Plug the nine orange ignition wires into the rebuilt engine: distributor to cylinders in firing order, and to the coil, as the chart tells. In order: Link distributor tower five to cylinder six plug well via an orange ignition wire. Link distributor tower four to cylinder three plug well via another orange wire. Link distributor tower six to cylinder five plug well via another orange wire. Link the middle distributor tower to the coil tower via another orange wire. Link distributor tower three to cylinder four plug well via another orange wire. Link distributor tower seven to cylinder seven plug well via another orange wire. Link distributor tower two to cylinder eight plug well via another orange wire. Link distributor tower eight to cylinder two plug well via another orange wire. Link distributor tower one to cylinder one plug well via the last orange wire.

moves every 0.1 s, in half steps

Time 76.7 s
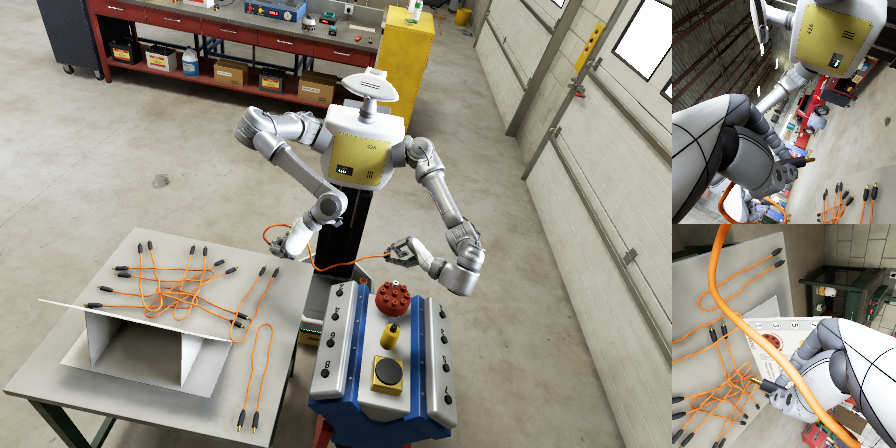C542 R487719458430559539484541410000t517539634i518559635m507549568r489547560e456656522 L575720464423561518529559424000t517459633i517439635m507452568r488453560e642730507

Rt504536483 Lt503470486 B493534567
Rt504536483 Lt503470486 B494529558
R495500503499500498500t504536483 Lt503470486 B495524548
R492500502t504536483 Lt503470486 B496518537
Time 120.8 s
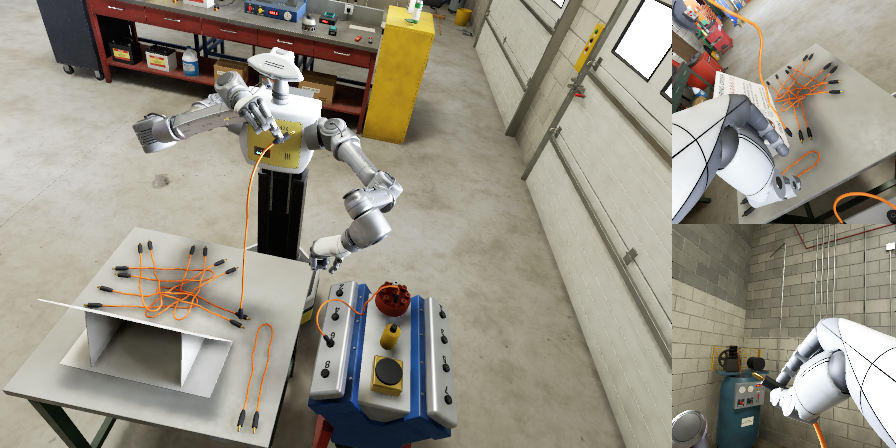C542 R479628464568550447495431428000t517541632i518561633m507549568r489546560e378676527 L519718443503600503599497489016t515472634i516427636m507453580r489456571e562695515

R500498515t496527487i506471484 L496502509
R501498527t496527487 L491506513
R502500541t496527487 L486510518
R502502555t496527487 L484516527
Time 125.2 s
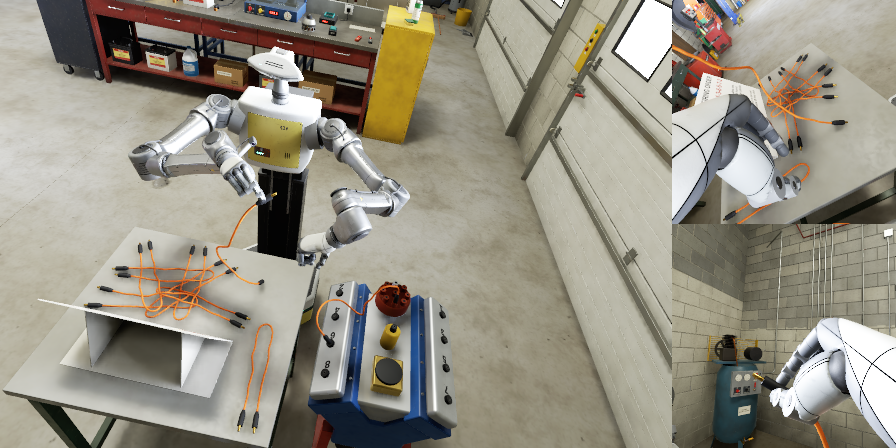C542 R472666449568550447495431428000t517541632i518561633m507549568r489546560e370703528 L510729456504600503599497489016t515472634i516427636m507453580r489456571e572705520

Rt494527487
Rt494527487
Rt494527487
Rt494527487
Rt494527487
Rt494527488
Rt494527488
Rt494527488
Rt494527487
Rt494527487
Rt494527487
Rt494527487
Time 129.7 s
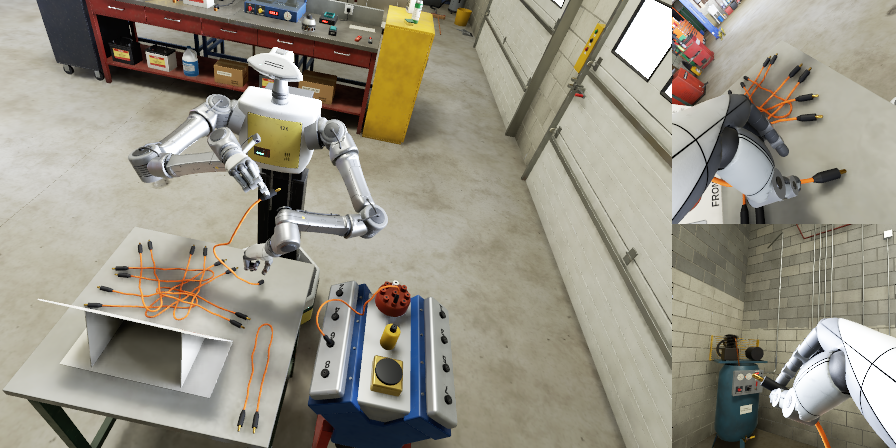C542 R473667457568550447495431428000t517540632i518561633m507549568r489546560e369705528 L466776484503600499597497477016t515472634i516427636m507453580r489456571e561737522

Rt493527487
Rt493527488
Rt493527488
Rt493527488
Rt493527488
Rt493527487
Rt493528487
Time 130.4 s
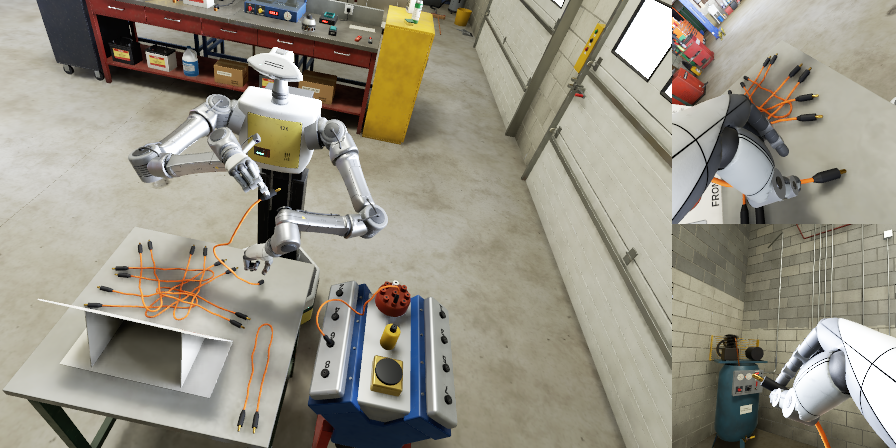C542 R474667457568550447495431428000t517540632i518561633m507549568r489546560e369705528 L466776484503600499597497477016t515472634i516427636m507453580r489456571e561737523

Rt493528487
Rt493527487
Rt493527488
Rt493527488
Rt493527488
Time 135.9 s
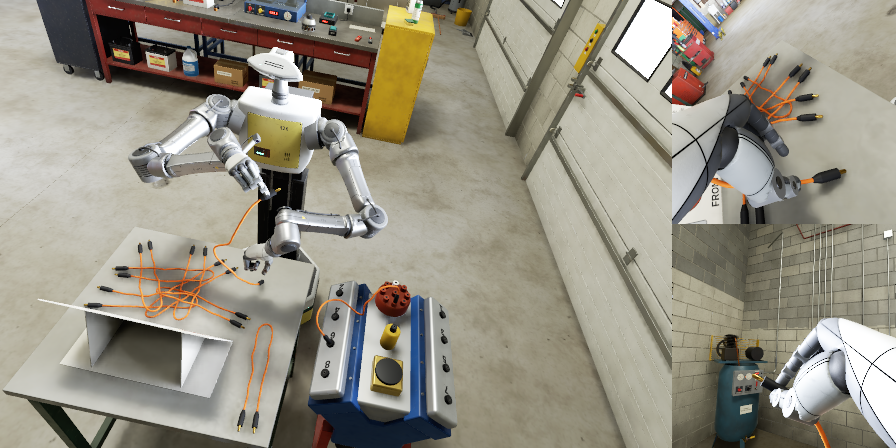C542 R473667457568550447495431428000t517540632i518560633m507549568r489546560e369705528 L466776484503600499597497477016t515472634i516427636m507453580r489456571e561737522

Rt492528487
Rt492528487
Rt492528487
Rt492528487
Rt491528487
Rt491528487
Rt491528487
Rt491528487
Rt491528487
Rt491528487
Rt491528487
Rt491528487
Rt491528487
Rt491528487
Rt491528487
Rt491528487
Rt491528487
Rt491528487
Rt491528487
Rt491528487
Rt491528487
Rt491528487
Rt491528487
Rt491528487
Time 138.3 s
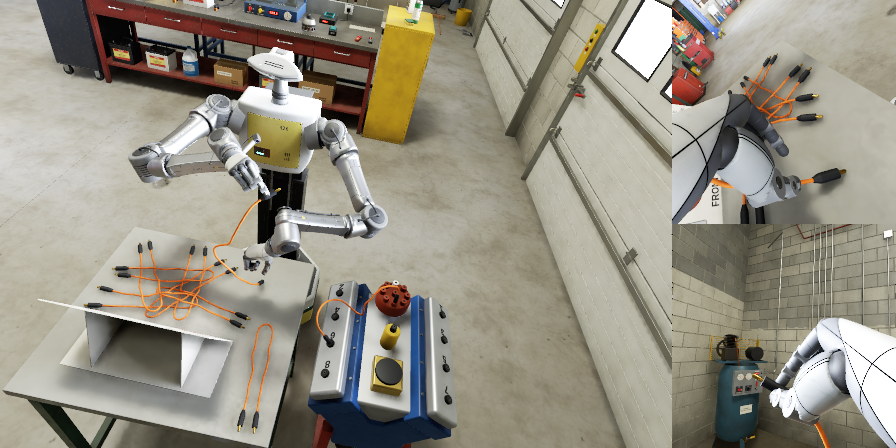C542 R473667457568550447495431428000t517540632i518560633m507549568r489546560e369705528 L466776484503600499597497477016t515472634i516427636m507453580r489456571e561737522

Rt491528487
Rt491528487
Rt491528487
Rt491528487
Rt491528487
Rt491528487
Rt491528487
Rt491528487
Rt491528487
Rt491528487
Rt491528487
Rt491528487
Rt491528487
Rt491528487
Rt491528487
Rt491528487
Rt491528487
Rt491528487
Rt491528487
Rt491528487
Rt491528487
Rt491528487
Rt491528487
Rt491528487
Rt491528487
Rt491528487
Rt491528487
Rt491528487
Rt491528487
Rt491528487
Rt491528487
Rt491528487
Rt491528487
Rt491528487
Rt491528487
Rt491528487
Rt491528487
Rt491528487
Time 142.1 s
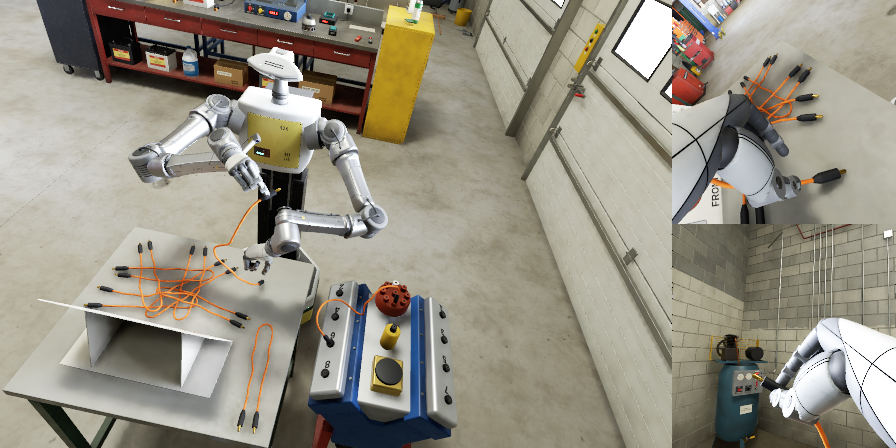C542 R473667457568550447495431428000t517540632i518560633m507549568r489546560e369705528 L466776484503600499597497477016t515472634i516427636m507453580r489456571e561737522

Rt491528487
Rt491528487
Rt491528487
Rt491528487
Rt491528487
Rt491528487
Rt491528487
Rt491528487
Rt491528487
Rt491528487
Rt491528487
Rt491528487
Rt491528487
Rt491528487
Rt491528487
Rt491528487
Rt491528487
Rt491528487
Rt491528487
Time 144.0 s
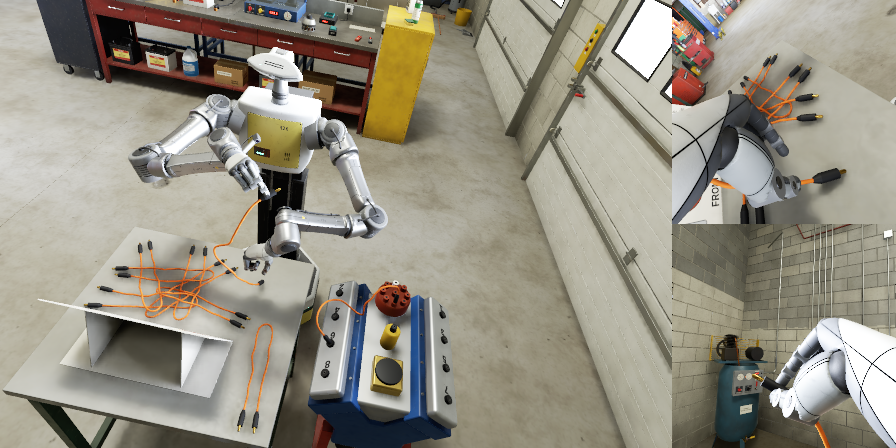C542 R473667457568550447495431428000t517540632i518560633m507549568r489546560e369705528 L466776484503600499597497477016t515472634i516427636m507453580r489456571e561737522

Rt491528487
Rt491528487
Rt491528487
Rt491528487
Rt491528487
Rt491528487
Rt491528487
Rt491528487
Rt491528487
Rt491528487
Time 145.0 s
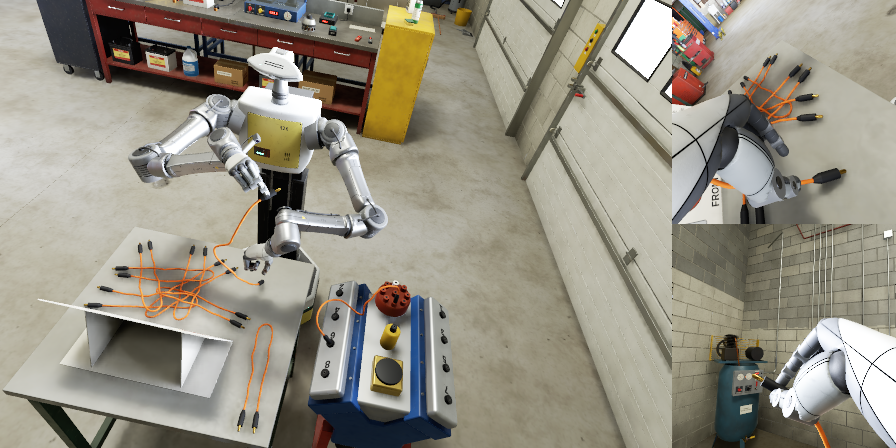C542 R473667457568550447495431428000t517540632i518560633m507549568r489546560e369705528 L466776484503600499597497477016t515472634i516427636m507453580r489456571e561737522

Rt491528487
Rt491528487
Rt491528487
Rt491528487
Rt491528487
Rt491528487
Rt491528487
Rt491528487
Rt491528487
Rt491528487
Rt491528487
Rt491528487
Rt491528487
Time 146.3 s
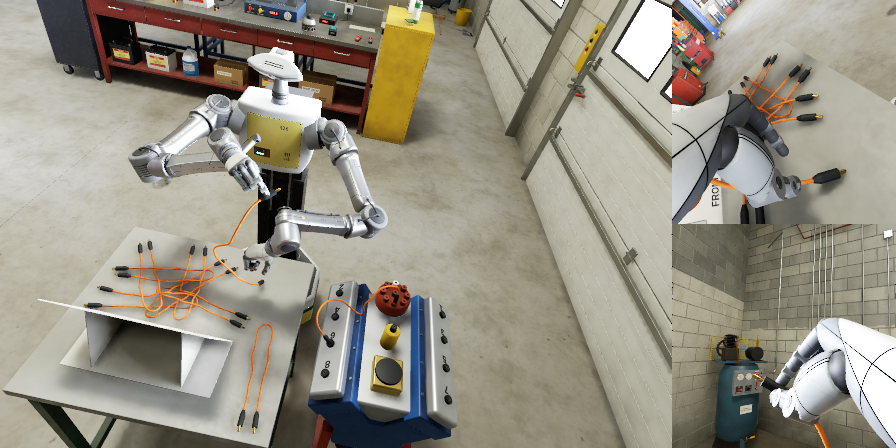C542 R473667457568550447495431428000t517540632i518560633m507549568r489546560e369705528 L466776484503600499597497477016t515472634i516427636m507453580r489456571e561737522

Rt491528487
Rt491528487
Rt491528487
Rt491528487
Rt491528487
Rt491528487
Rt491528487
Rt491528486
Rt491528486
Rt491528487
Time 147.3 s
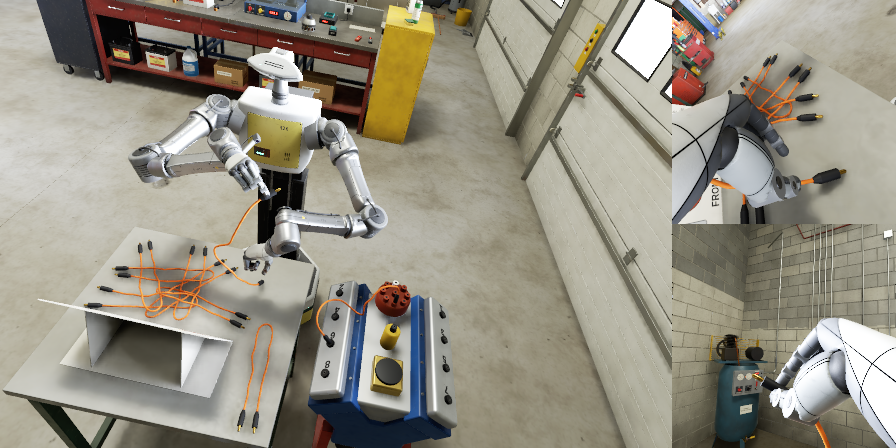C542 R473667457568550447495431428000t517540632i518561633m507549568r489546560e369705528 L466776484503600499597497477016t515472634i516427636m507453580r489456571e561737522

Rt491528487
Rt491528487
Rt491528487
Rt491528487
Rt491528487
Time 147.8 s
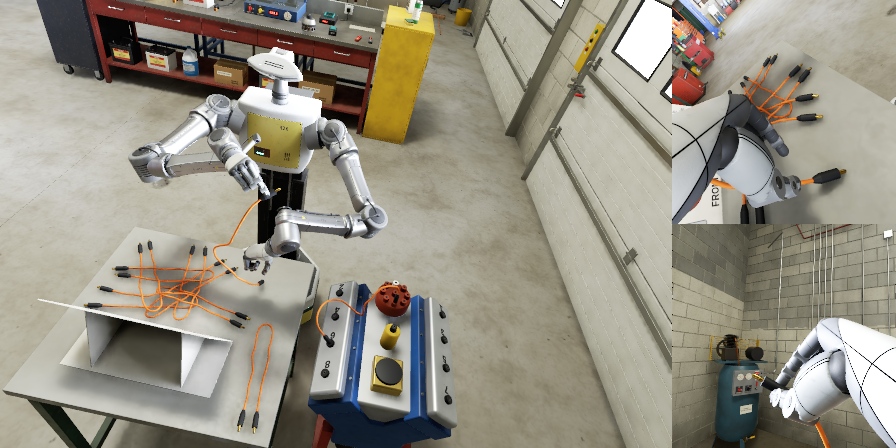C542 R473667457568550447495431428000t517540632i518560633m507549568r489546560e369705528 L466776484503600499597497477016t515472634i516427636m507453580r489456571e561737522

Rt491528487
Rt491528487
Rt491528487
Rt491528487
Rt491528487
Rt491528487
Rt491528487
Rt491528487
Rt491528487
Rt491528487 L501502504
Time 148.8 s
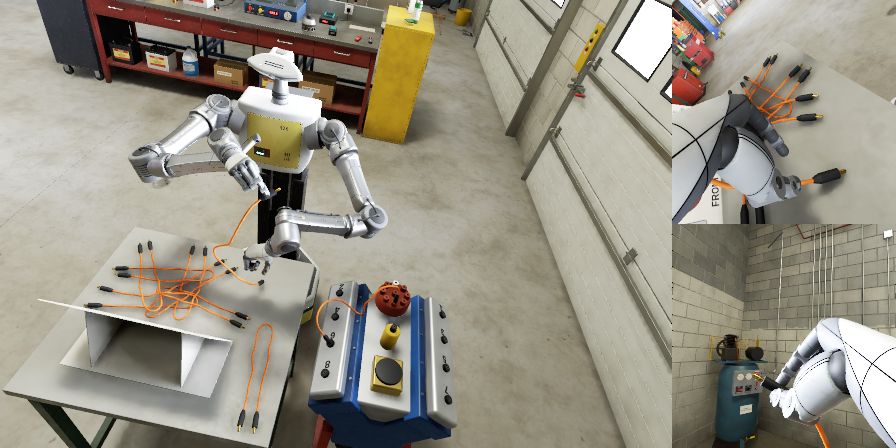C542 R473667457568550447495431428000t517540632i518561633m507549568r489546560e369705528 L466776484503600499597497477016t515472634i516427636m507453580r489456571e561737522

Rt491528487 L502510506
Rt491528487 L503522512502500499500
Rt491528487 L505536517504500499500
Rt491528487 L507548521506500498500
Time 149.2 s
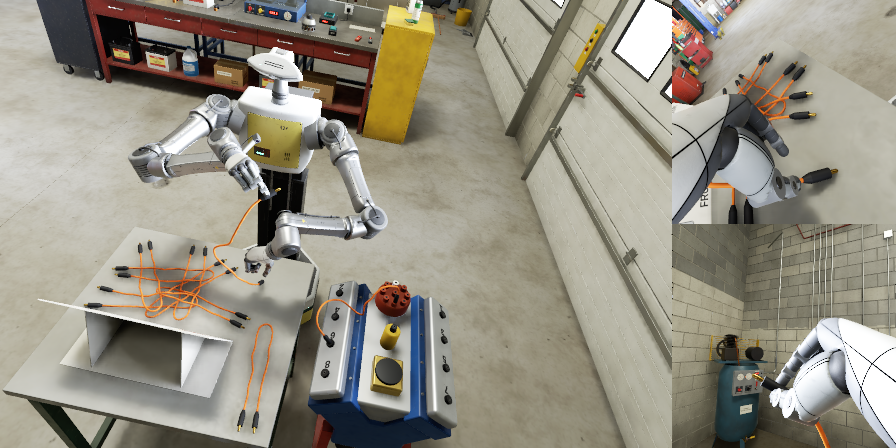C542 R473667457568550447495431428000t517540632i518561633m507549568r489546560e369705528 L466780486503600500597497477016t515472634i516427636m507453580r489456571e561739524

Rt491528487 L508554523506500498500
Rt491528487 L507554519506500498500
Rt491528487 L503548512504500499500
Rt491528487 L501540504
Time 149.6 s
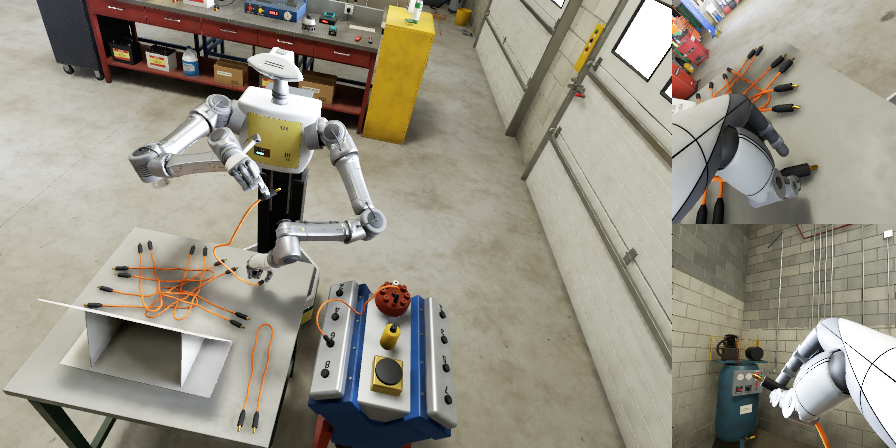C542 R474667457568550447495431428000t517540632i518561633m507549568r489546560e369705528 L468793489504600504597497477016t515472634i516427636m507453580r489456571e562744527

Rt491528487 L499530496
Rt491528487 L498522494500500500500
Rt491528487 L497512497
Rt491528487 L498504499
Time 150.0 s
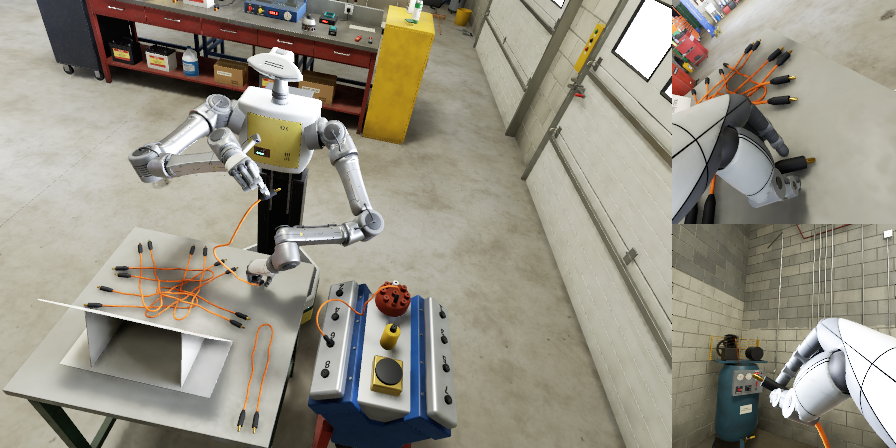C542 R473667457568550447495431428000t517540632i518561633m507549568r489546560e369705528 L468797488504600505597497477016t515472634i516427636m507453580r489456571e560747528

Rt491528487
Rt491528487 L501498502
Rt491528487
Rt491528487
Rt491528487 L499498502
Rt491528487 Lt500497500i500505499
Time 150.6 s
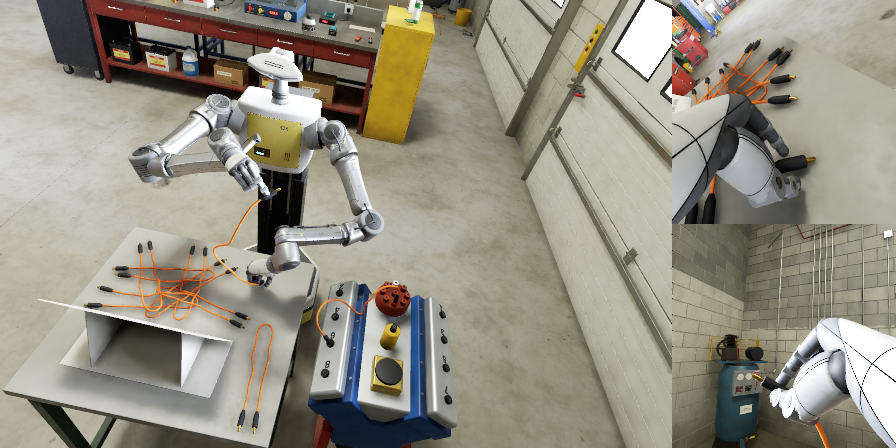C542 R474667457568550447495431428000t517540632i518561633m507549568r489546560e369706528 L468797488504600504597497477016t515472634i516427636m507453580r489456571e560747528

Rt491528487 Lt501496500i501507499
Rt491528487 Lt501496500
Rt491528487 Lt500496500i500504500
Rt491528487 Li500503500
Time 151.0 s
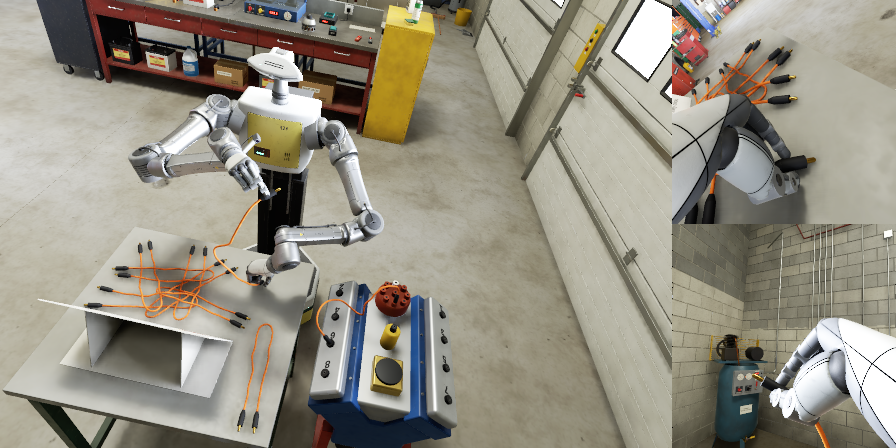C542 R473667457568550447495431428000t517540632i518561633m507549568r489546560e369706528 L468797488504600504597497477009t516468634i517433635m507453580r489456571e560747528

Rt491528487 Lt501497500i500503500
Rt491528487 Lt500496500i500504500
Rt491528487
Rt491528487 Lt501495498i501505498
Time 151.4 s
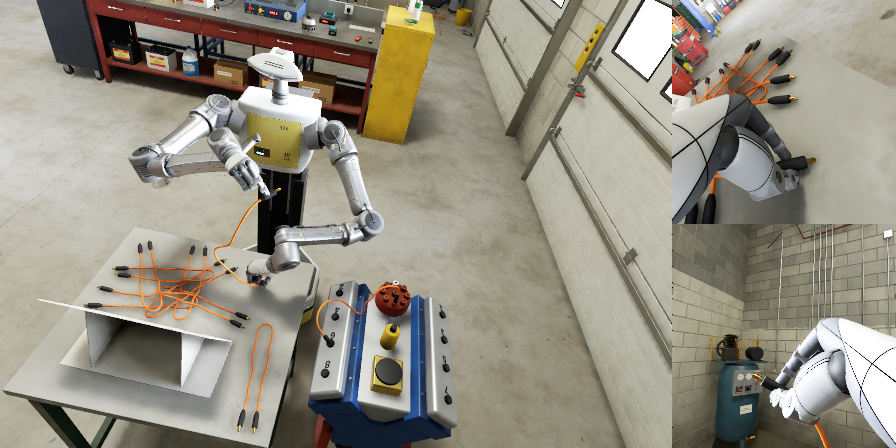C542 R473667457568550447495431428000t517540632i518561633m507549568r489546560e369706528 L468797488504600504597497477004t516465634i517436636m507453580r489456571e560747528

Rt491528487 Lt501482493i503518492m500500497r500500497
Rt491528487 Lt503469486i506529485
Rt491528487 Lt504467485i506531484m500500496r500500497
Rt491528487 Lt504468485m500500497r500500497
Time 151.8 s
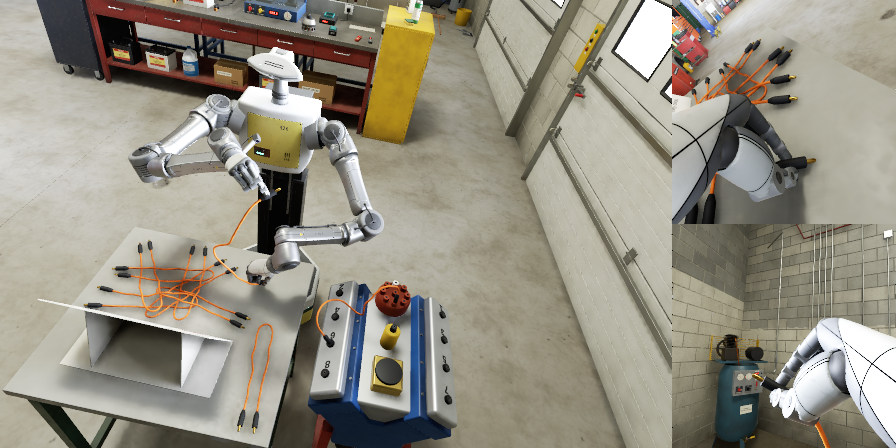C542 R473667457568550447495431428000t517540632i518561633m507549568r489546560e369706528 L468797488504600504597497477000t517461633i518439634m507453577r489456569e560747528

Rt491528487 Lt503469486m500500497r500500497
Rt491528487 Lt503469486m500500497r500500497
Rt491528487 Lt503469486i505530485m500500497r500500497
Rt491528487 Lt503469485m500500497r500499497
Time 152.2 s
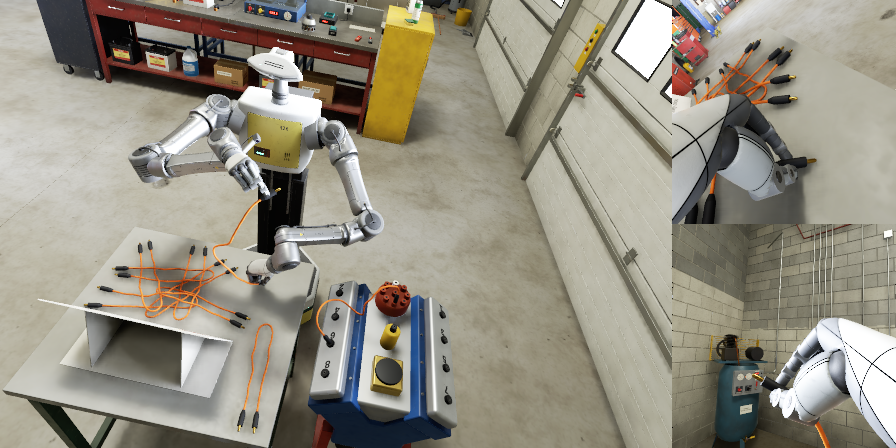C542 R473667457568550447495431428000t517540632i518561633m507549568r489546560e369706528 L468797488504600504597497477000t517460633i518439634m507453573r489456565e560747528

Rt491528487 Lt503469485m500500497r500499497
Rt491528487 Lt503469485i505530483m500500497r500499497
Rt491528487 Lt503469485m500500497r500499498
Rt491528487 L499494504t503469485m500499497
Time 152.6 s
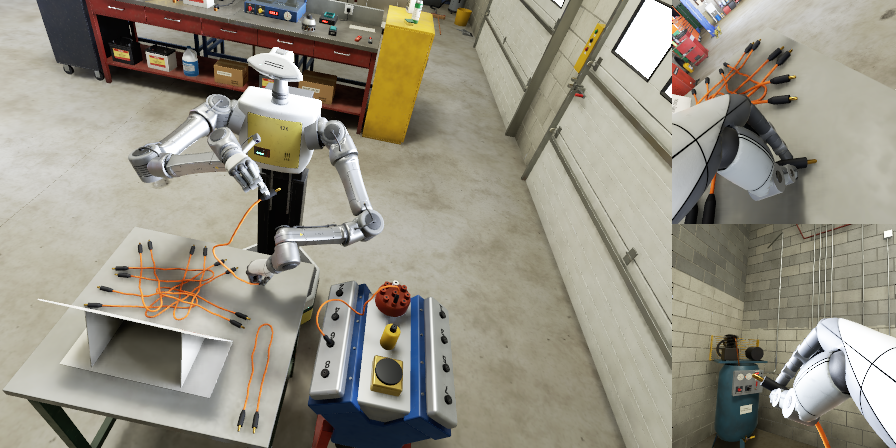C542 R473667457568550447495431428000t517540632i518561633m507549568r489546560e369705528 L468797488504600504597497477000t517460633i518440634m507453570r489455561e560747528

Rt491528487 L499490504t503469485i505530484r500498499
Rt491528487 L501478502t503469485
Rt491528487 L501464502t503469485
Rt491528487 L501460502t503469485
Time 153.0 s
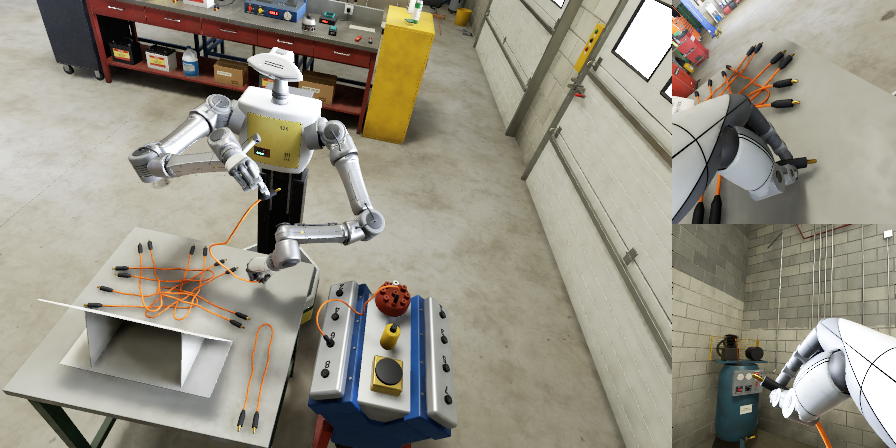C542 R474667457568550447495431428000t517540632i518561633m507549568r489546560e369705528 L468793488504600504597498477000t517460633i518440634m507452568r489453560e561745527

Rt491528487 L499466502t503469485
Rt491528487 L499478502t503469485
Rt491528487 Lt503469485
Rt491528487 L501496502t503469485
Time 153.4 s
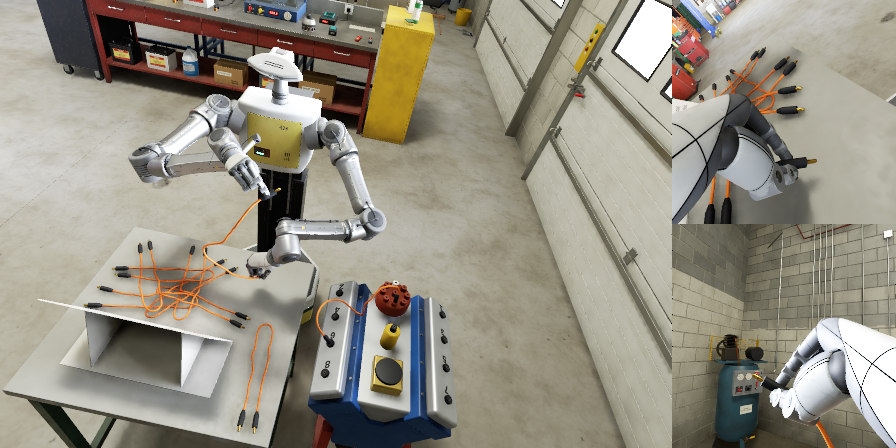C542 R473667457568550447495431428000t517540632i518561633m507549568r489546560e369706528 L468789488504600504597497477000t517460633i518440634m507452568r489453560e561743526

Rt491528487 Lt503469485
Rt491528487 Lt503469485
Rt491528487 L499498502t503469485
Rt491528487 Lt503469485
R497504505499498504500t491528487 Lt503469485
R493512506498498509500t491528487 Lt503469485
R487524507498496517500t491528487 Lt503469485
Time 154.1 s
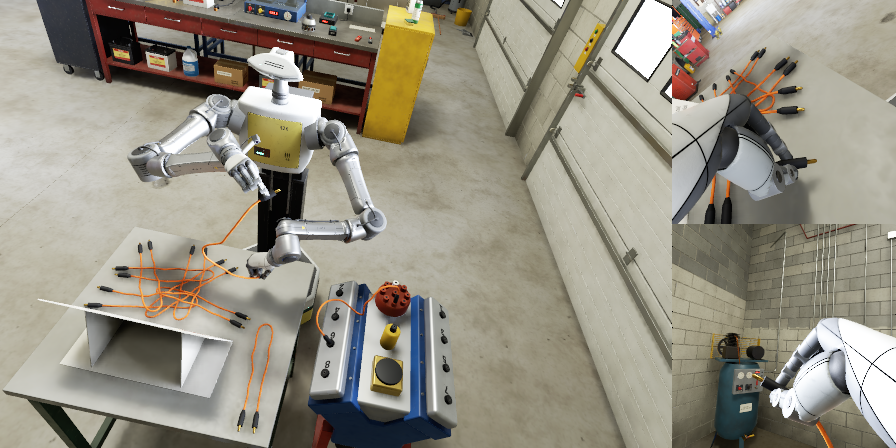C542 R473668457567552447497431428000t517540632i518561633m507549568r489546560e368705529 L468788488504600505597497477000t517460633i518440634m507452568r489453560e561743526

R482538509496494526500t491528487e465478515 Lt503469485
R478546510496492532500t491528487 Lt503469485
R478552510496492534500t491528487 Lt503469485
R478552510499492535500t491528487 Lt503469485
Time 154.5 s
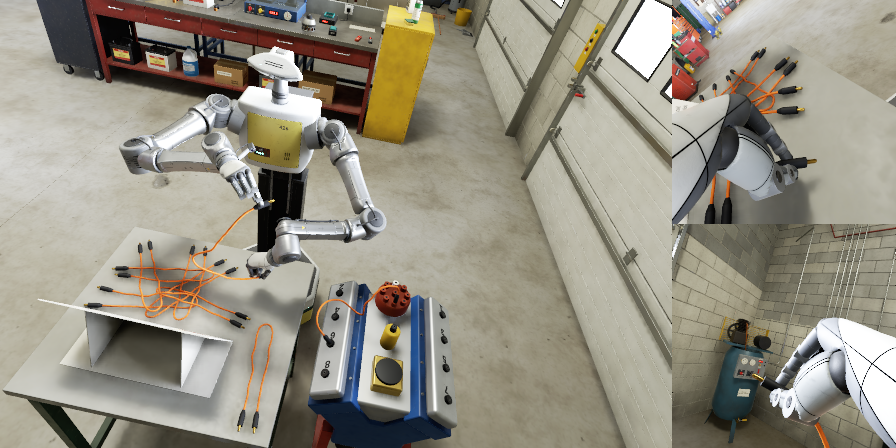C542 R469677458559562448512429430000t517540632i518561633m507549568r489546560e360700532 L468788488504600505597497477000t517460633i518440634m507452568r489453560e561743526

R478552510499492535500t491528487 Lt503469485
R478552510497492536500t491528487 L502490499498498501500t503469485
R480554509497492536500t491528487 L504476499499494502500t503469485
R480552509497492536500t491528487e479460516 L507452496497486503500t503469485
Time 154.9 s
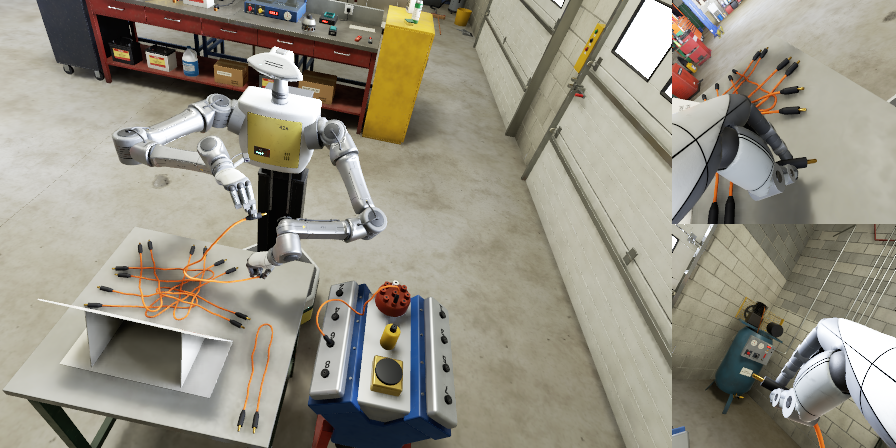C542 R464691459543575449536434434000t517540632i518561633m507549568r489546560e354694536 L468786488503600504598498479000t517460633i518440634m507452568r489453560e562742526

R480552511497492536500t491528487 L511428495495478505500t503469485
R474548513497492536500t491528487 L516410492493474506500t503469485e533464502
R471542514499492535500t491528487 L518404491491474506500t503469485
R463534516499492535500t491528487 L516404490492472508500t503469485
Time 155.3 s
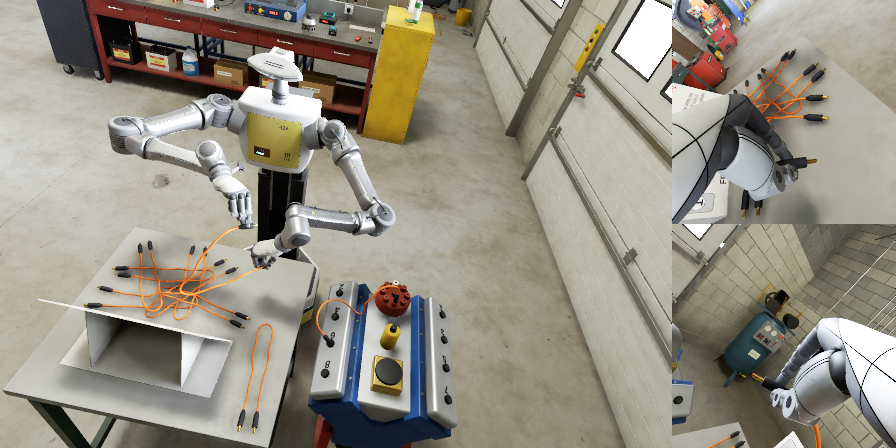C542 R458701461525582449555444438000t517540632i518561633m507549568r489546560e350686539 L471770485499600499600501496000t517460633i518440634m507452568r489453560e569735527

R455528518497492536500t491528487 L514404490494472508500t503469485
R449522519497492536500t491528487 L516402490493472506500t503469485
R447520520499492535500t491528487 L518404489493472506500t503469485
R447516520498492533500t491528487 L523410486492472508500t503469485
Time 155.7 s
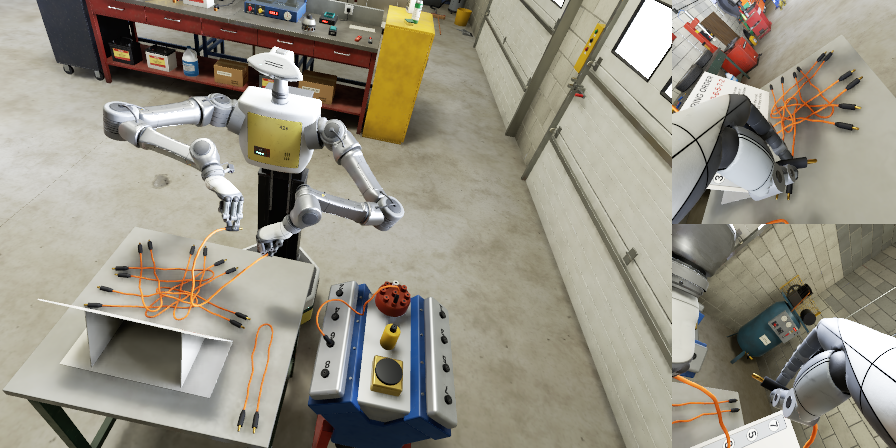C542 R447707464507585447571459443000t517540632i518561633m507549568r489546560e346677545 L474750483495600493598506516000t517460633i518440634m507452568r489453560e575728527

R447516520498494533500t491528487 L530416480492472508500t503469485
R447518520497494536500t491528487 L539426469491472506500t503469485
R447518520497492536500t491528487 L552434460493472506500t503469485
R447518520497492536500t491528487 L558442452494472508500t503469485
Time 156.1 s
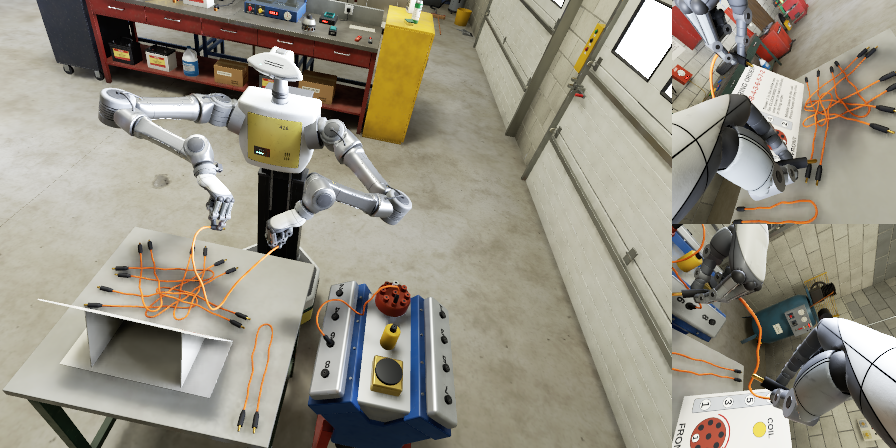C542 R435711467489582445582476449000t517540632i518560633m507549568r489546560e342670550 L482734476492599486593513536000t517460633i518440634m507452568r489453560e581721530

R447518520499494535500t491528487e493466522 L562444451492472508500t503469485
R447518520499494535500t491528487e497468519 L560446453491472506500t503469485
R447518520497492536500t491528487e493474520 L559448456491474506500t503469485
R445520520496492534500t491528487 L546456463493478504500t503469485
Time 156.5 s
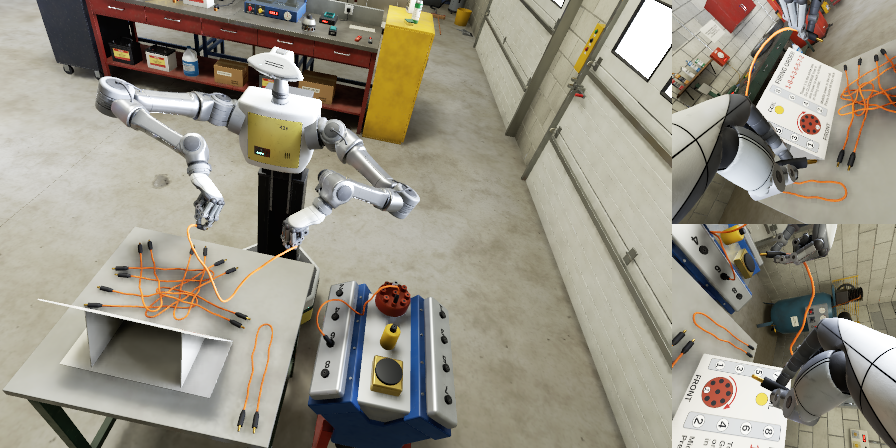C542 R423715471472576441589497454000t517540632i518560633m507549568r489546560e339664556 L495723466490597479583520552000t517460633i518440634m507452568r489453560e587716533

R447520520498494533500t491528487 L531470475495484503500t504468485i506532483
R456516515499496527500t491528487 L515482486t504468485
R470510512499496519500t491528487 Lt504467485
R486504508501498510500t491528487 Lt504467485
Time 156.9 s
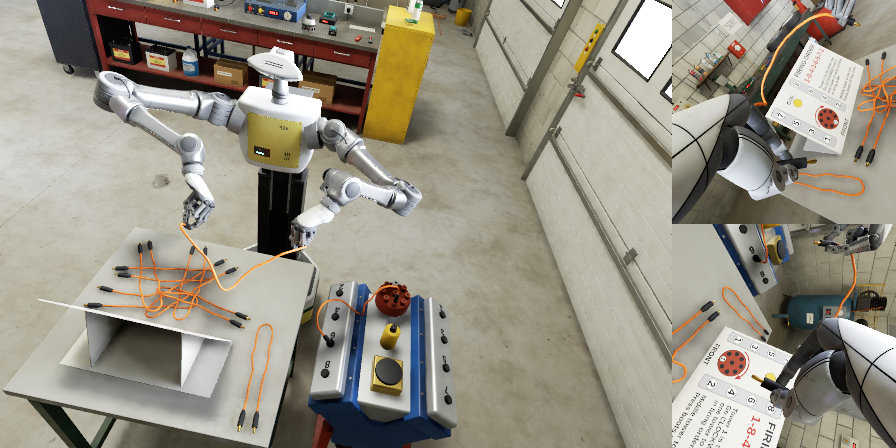C542 R414719473461568438590513457000t517540632i518560633m507549568r489546560e337662559 L500719462490597477579522557000t517460633i518440635m507452568r489453560e588715534

Rt491528487 Lt504467484
Rt491528487 L501498504t504467484i507533482
Rt491528487 Lt504467484
Rt491528487 Lt504467484
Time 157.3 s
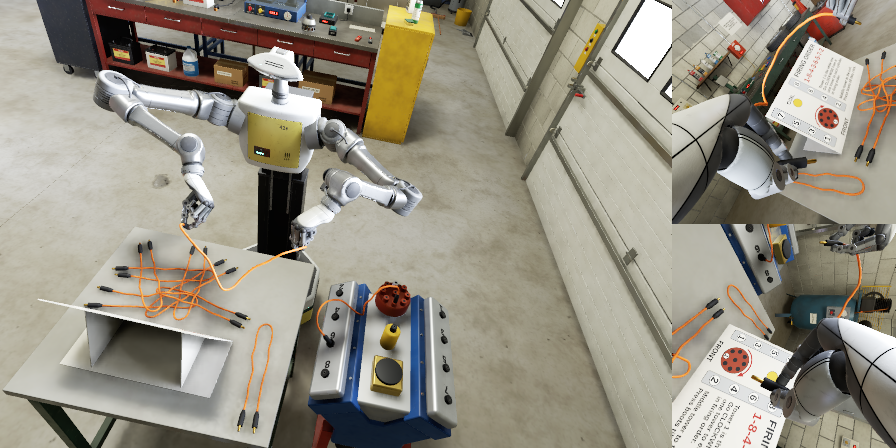C542 R413719473459568439589515458000t517540632i518560633m507549568r489546560e337662559 L500719462490597476579522557000t517460633i517439635m507452568r489453560e588715534

Rt491528487 Lt504467484
Rt491528487 Lt504467484
Rt491528487 Lt504467484
Rt491528487 Lt504467484
Rt491528487 Lt504467484
Rt491528487 Lt504467484
Rt491528487 Lt504467484
Rt491528487 Lt504467484
Rt491528487 Lt504467484
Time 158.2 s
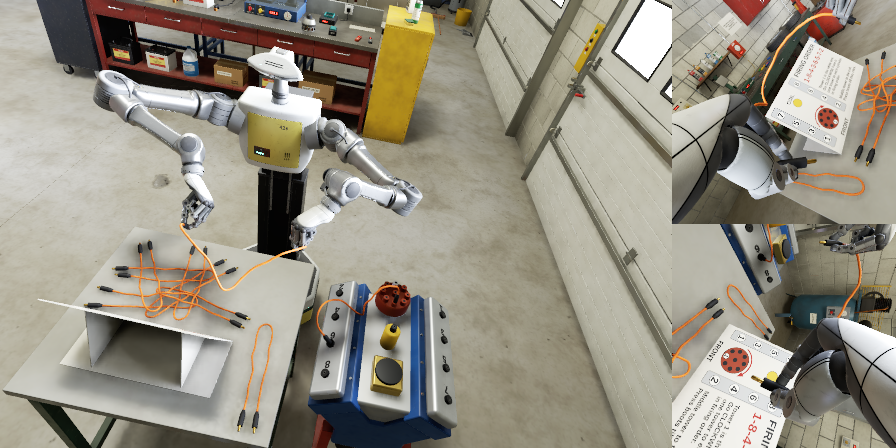C542 R413719473459568439589515457000t517540632i518560633m507549568r489546560e337662559 L500719462490597476579522557000t517460633i517439635m507452568r489453560e588715534

Rt491528487 Lt504467484
Rt491528487 Lt504467484
Rt491528487 Lt504467484
Rt491528487 Lt504467484
Rt491528487 Lt504467484
Rt491528487 Lt504467484
Rt491528487 Lt504467484
Rt491528487 Lt504467484
Rt491528487 Lt504467484
Rt491528487 Lt504467484
Rt491528487 Lt504467484
Rt491528487 Lt504467484
Rt491528487 Lt504467484
Rt491528487 Lt504467484
Rt491528487 Lt504467484
Rt491528487 Lt504467484
Rt491528487 Lt504467484
Rt491528487 Lt504467484
Rt491528487 Lt504467484
Rt491528487 Lt504467484
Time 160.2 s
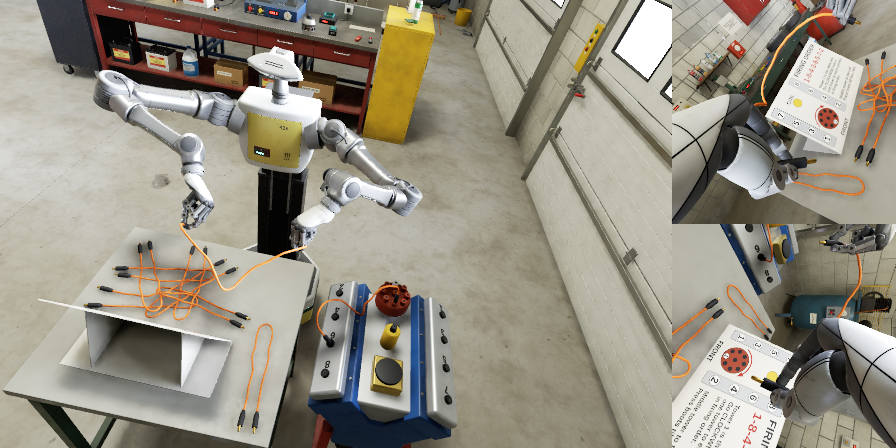C542 R413719473459568439589515457000t517540632i518560633m507549568r489546560e337662559 L500719462490597476579522557000t517459633i517439635m507452568r489453560e588715534

Rt491528487 Lt504467484
Rt491528487 Lt504467484
Rt491528487 Lt504467484
Rt491528487 Lt504467484
Rt491528487 Lt504467484
Rt491528487 Lt504467484
Rt491528487 Lt504467484
Rt491528487 Lt504467484
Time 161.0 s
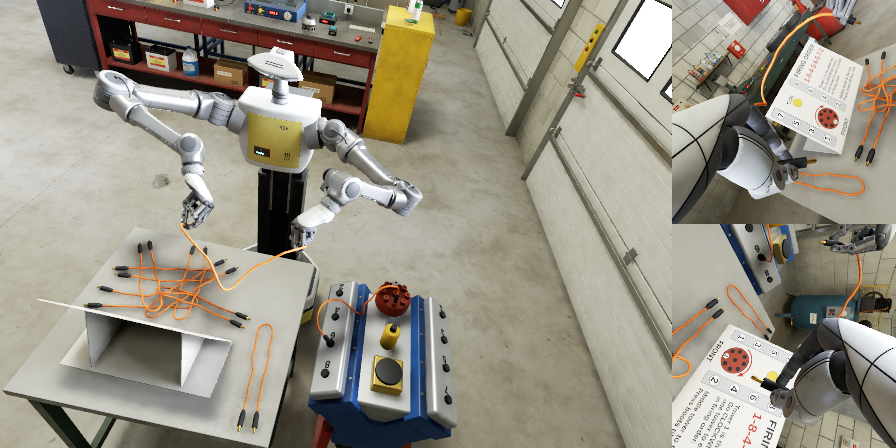C542 R413719473459568439589515457000t517540632i518560633m507549568r489546560e337662559 L500719462490597476579522557000t517459633i517439635m507452568r489453560e588715534

Rt491528487 Lt504467484
Rt491528487 Lt504467484
Rt491528487 Lt504467484
Rt491528487 Lt504467484
Rt491528487 Lt504467484
Rt491528487 Lt504467484
Rt491528487 Lt504467484
Rt491528487 Lt504467484
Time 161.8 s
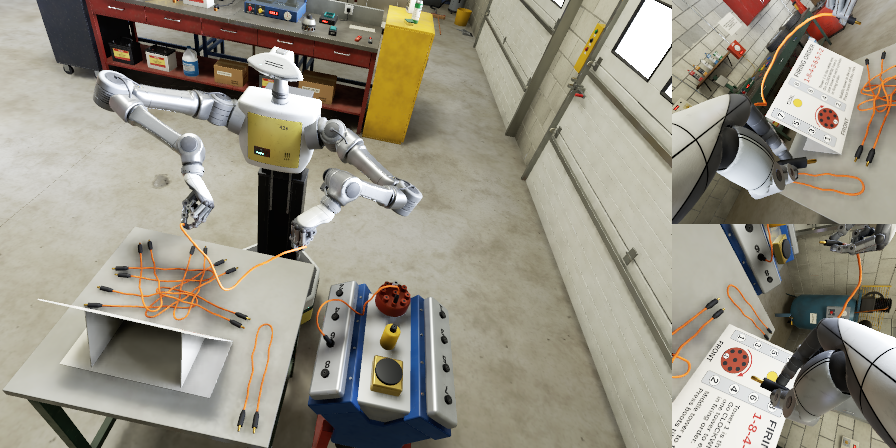C542 R413719473459568439589515457000t517540632i518560633m507549568r489546560e337662559 L500719462490597476579522557000t517459633i517439635m507452568r489453560e588715534

Rt491528487 Lt504467484
Rt491528487 Lt504467484
Rt491528487 Lt504467484
Rt491528487 Lt504467484
Rt491528487 Lt504467484
Rt491528487 Lt504467484
Rt491528487 Lt504467484
Rt491528487 Lt504467484
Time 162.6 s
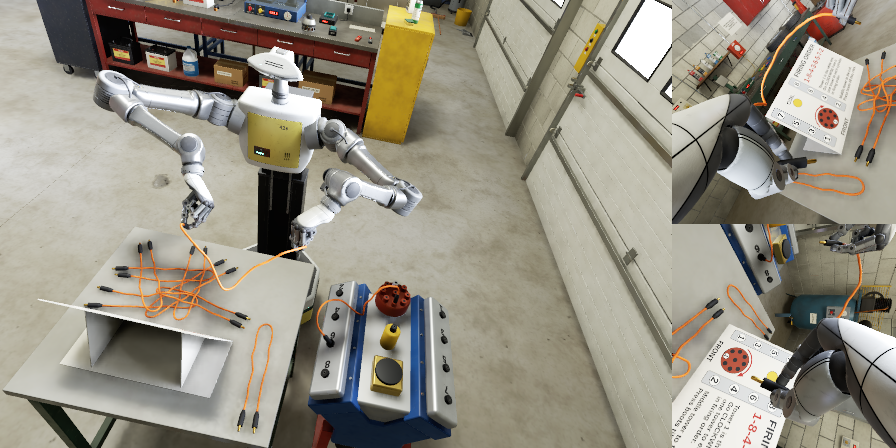C542 R413719473459568439589515457000t517540632i518560633m507549568r489546560e337662559 L500719462490597476579522557000t517459633i517439635m507452568r489453560e588715534

Rt491528487 Lt504467484
Rt491528487 Lt504467484
Rt491528487 Lt504467484
Rt491528487 Lt504467484
Rt491528487 Lt504467484
Rt491528487 Lt504467484
Rt491528487 Lt504467484
Rt491528487 Lt504467484
Rt491528487 Lt504467484
Rt491528487 Lt504467484
Rt491528487 Lt504467484
Rt491528487 Lt504467484
Rt491528487 Lt504467484
Rt491528487 Lt504467484
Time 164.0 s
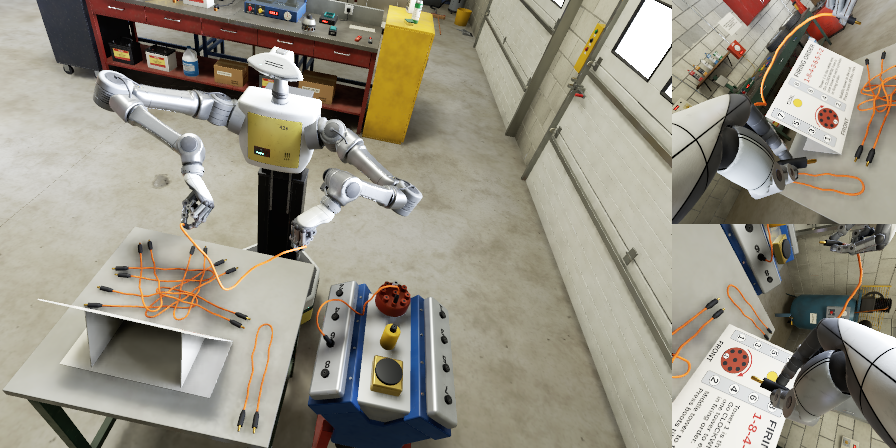C542 R413719473459568439589515457000t517540632i518560633m507549568r489546560e337662559 L500719462490597476579522557000t517459633i517439635m507452568r489453560e588715534

Rt491528487 Lt504467484
Rt491528487 Lt504467484
Rt491528487 Lt504467484
Rt491528487 Lt504467484
Rt491528487 Lt504467484
Rt491528487 Lt504467484
Rt491528487 Lt504467484
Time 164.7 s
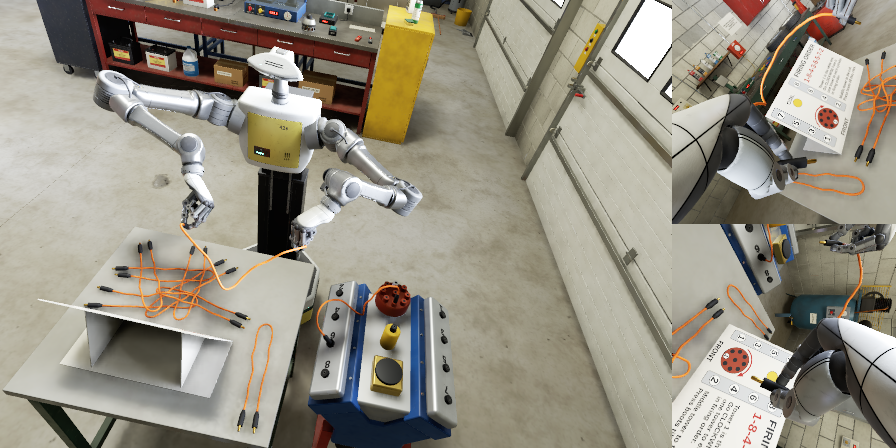C542 R413719473459568439589515457000t517540632i518560633m507549568r489546560e337662559 L500719462490597476579522557000t517459633i517439635m507452568r489453560e588715534

Rt491528487 Lt504467484
Rt491528487 Lt504467484
Rt491528487 Lt504467484
Rt491528487 Lt504467484
Rt491528487 Lt504467484
Rt491528487 Lt504467484
Rt491528487 Lt504467484
Rt491528487 Lt504467484
